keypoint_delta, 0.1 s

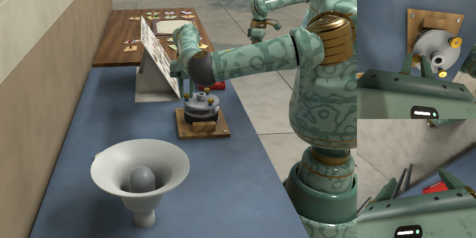R 344 552 1634, 0 100 0, -36 0 -93, 110. L 21 564 1231, 0 100 0, 100 0 -7, 22. Base. Camera 688, -1 47 88, 100 1 0

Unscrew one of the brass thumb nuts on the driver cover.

R500500500 L499500500478500502522500499 B500500500
